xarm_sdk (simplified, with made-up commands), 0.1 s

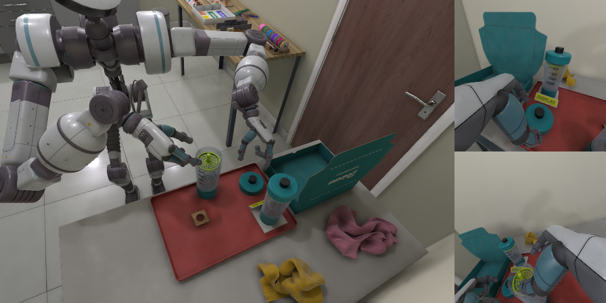R 618 211 261, -4 80 -59, 100 4 -1, 45, tips 21 13 153, 22 103 155, 8 54 93. L 586 459 95, 43 -39 -81, -71 -71 -3, 53, tips 21 -8 153, 21 -108 155, 9 -55 93. Base. Camera 1112 94 824, -61 29 -74, 33 94 9
right.set_servo_cartesian([618.4, 210.8, 260.8, -178.8, -53.6, 91.3])
right.set_gripper_position(322)
right.move_thumb(21.2, 13.1, 153.0)
right.move_index(21.7, 102.9, 154.7)
right.move_middle(8.4, 54.3, 92.9)
left.set_servo_cartesian([585.7, 459.0, 95.4, -177.7, -35.5, -46.3])
left.set_gripper_position(376)
left.move_thumb(21.1, -8.4, 153.3)
left.move_index(20.9, -108.0, 154.7)
left.move_middle(8.5, -54.7, 92.8)
base.move(0.0, 0.0, 0.0)

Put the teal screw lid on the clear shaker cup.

right.set_servo_cartesian([620.2, 198.5, 204.4, -179.2, -55.8, 91.6])
right.set_gripper_position(427)
right.move_thumb(21.3, 2.1, 153.0)
right.move_index(21.7, 113.9, 154.7)
right.move_middle(8.4, 54.5, 92.5)
left.set_servo_cartesian([588.8, 471.6, 94.8, -177.6, -25.5, -49.4])
left.set_gripper_position(480)
left.move_thumb(21.1, 2.6, 153.3)
left.move_index(20.9, -119.0, 154.7)
left.move_middle(8.5, -54.3, 92.7)
base.move(0.1, -0.1, 0.0)
